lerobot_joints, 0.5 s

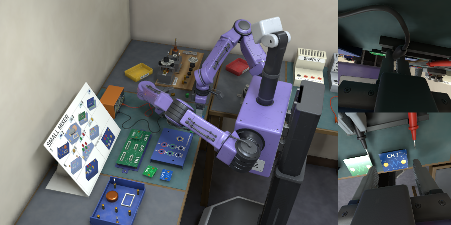R joints 128 48 62 136 -46 -87 98, 334 -129 44, 0 0 -100, 13 -99 0, 68. L joints 105 -12 46 50 37 -124 93, 419 -73 26, -76 -10 -64, 13 -99 0, 10. Torso joints 604. Base. Camera -6 1286 1246, 25 -73 -64, -94 -35 3
{"right_j1.pos": 127.6, "right_j2.pos": 47.5, "right_j3.pos": 61.6, "right_j4.pos": 136.2, "right_j5.pos": -46.4, "right_j6.pos": -87.3, "right_j7.pos": 98.0, "right_grip.pos": 72, "left_j1.pos": 104.5, "left_j2.pos": -12.3, "left_j3.pos": 45.9, "left_j4.pos": 49.6, "left_j5.pos": 36.9, "left_j6.pos": -124.0, "left_j7.pos": 92.6, "left_grip.pos": 10, "t1.pos": 603.6, "forward.pos": 0.0, "left.pos": 0.0, "turn_left.pos": 0.0}

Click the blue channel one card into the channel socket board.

{"right_j1.pos": 124.4, "right_j2.pos": 46.3, "right_j3.pos": 59.6, "right_j4.pos": 135.6, "right_j5.pos": -51.9, "right_j6.pos": -84.1, "right_j7.pos": 97.7, "right_grip.pos": 68, "left_j1.pos": 104.5, "left_j2.pos": -12.4, "left_j3.pos": 45.9, "left_j4.pos": 49.5, "left_j5.pos": 36.9, "left_j6.pos": -124.1, "left_j7.pos": 92.7, "left_grip.pos": 37, "t1.pos": 603.6, "forward.pos": 0.0, "left.pos": 0.0, "turn_left.pos": 0.0}
